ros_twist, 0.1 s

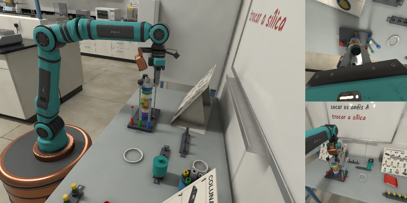R 746 -4 247, 1 0 -100, 32 -95 0, 26. Camera 855 -831 588, -12 87 -49, 98 18 7

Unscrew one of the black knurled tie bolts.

twist: {linear: {x: 0.000, y: -0.001, z: 0.010}, angular: {x: 0.00, y: 0.00, z: 2.04}}
gripper: {position: 0.016}
